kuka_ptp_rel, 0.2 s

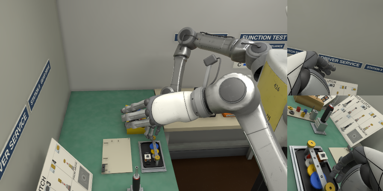R joints 70 62 -118 113 -7 -21 92, 534 -174 886, 3 1 -100, 68 73 3, 31, tips 15 27 134, 26 74 135, 7 74 135, -11 43 71. L joints 45 75 -7 135 68 -79 105, 586 264 1394, 34 -66 -67, -90 -43 -3, 104, tips 9 10 133, 25 -112 135, 7 -113 135, -11 -113 131. Torso joints 832. Camera 600 762 1776, 0 -83 -56, -100 -2 4

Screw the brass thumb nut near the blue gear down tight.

R: PTP_REL {A1 3.06, A2 -1.96, A3 -1.85, A4 -9.11, A5 -3.43, A6 22.43, A7 -11.65}
